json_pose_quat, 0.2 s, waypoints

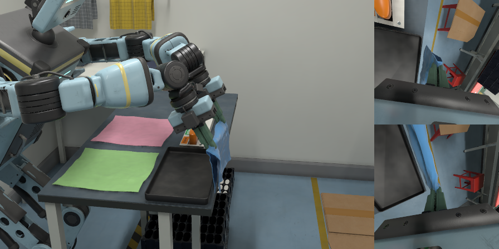R 702 -252 149, 48 1 -88, 88 0 48, 2. L 704 -53 142, 47 0 -88, 88 1 47, 2. Base. Camera 843 -1302 642, -17 91 -38, 98 18 -2
{"right": {"position": [0.702, -0.252, 0.149], "rotation": [0.173, 0.685, 0.685, 0.177], "gripper": 0.002}, "left": {"position": [0.704, -0.053, 0.142], "rotation": [0.171, 0.683, 0.689, 0.172], "gripper": 0.002}, "base": [0.000, 0.000, 0.000]}

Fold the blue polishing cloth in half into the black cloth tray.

{"right": {"position": [0.698, -0.252, 0.132], "gripper": 0.000}, "left": {"position": [0.700, -0.054, 0.126], "rotation": [0.168, 0.684, 0.690, 0.169], "gripper": 0.000}}
